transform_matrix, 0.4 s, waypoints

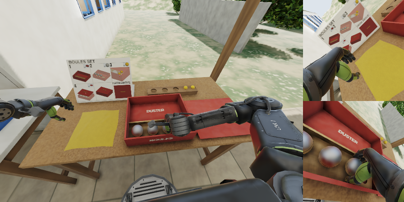R 370 -146 40, -3 0 -100, 98 -20 -3, 68, tips 15 5 125, 21 89 126, 4 87 126, -13 86 122, -28 86 109. L 468 357 154, 10 -5 -99, -95 28 -11, 46, tips 15 -17 124, 21 -77 126, 4 -77 125, -12 -78 122, -28 -80 109. Base. Head -9 46. Camera 101 -11 560, 68 -11 -72, -16 -99 0
right matrix: 0.198 0.980 -0.034 0.370 0.980 -0.198 0.005 -0.146 -0.002 -0.034 -0.999 0.040; gripper: 0.068; thumb: 0.015 0.005 0.125; index: 0.021 0.089 0.126; middle: 0.004 0.087 0.126; ring: -0.013 0.086 0.122; little: -0.028 0.086 0.109
left matrix: -0.279 -0.955 0.101 0.468 -0.960 0.276 -0.048 0.357 0.018 -0.110 -0.994 0.154; gripper: 0.046; thumb: 0.015 -0.017 0.124; index: 0.021 -0.077 0.126; middle: 0.004 -0.077 0.125; ring: -0.012 -0.078 0.122; little: -0.028 -0.080 0.109
base: 0.000 0.000 0.000
head: -0.158 0.804

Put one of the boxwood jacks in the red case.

right matrix: 0.190 0.981 -0.033 0.376 0.982 -0.190 0.005 -0.152 -0.001 -0.033 -0.999 0.117; gripper: 0.045; thumb: 0.016 0.024 0.124; index: 0.020 0.080 0.126; middle: 0.004 0.081 0.124; ring: -0.013 0.082 0.122; little: -0.027 0.083 0.109
left matrix: -0.280 -0.955 0.101 0.468 -0.960 0.276 -0.049 0.357 0.019 -0.111 -0.994 0.154; gripper: 0.045; thumb: 0.015 -0.017 0.125; little: -0.027 -0.080 0.110
